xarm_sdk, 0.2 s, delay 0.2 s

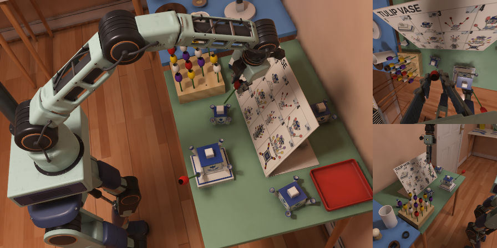R 601 113 245, -16 30 -94, 27 -90 -34, 27. Base. Camera 407 -663 1212, 0 57 -82, 97 -19 -13
arm.set_servo_cartesian([601.4, 113.5, 244.9, -160.2, 3.8, 17.7])
arm.set_gripper_position(164)
base.move(0.0, 0.0, 0.0)

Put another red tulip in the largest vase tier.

arm.set_servo_cartesian([612.2, 11.1, 230.1, -156.6, 9.6, 10.6])
arm.set_gripper_position(134)
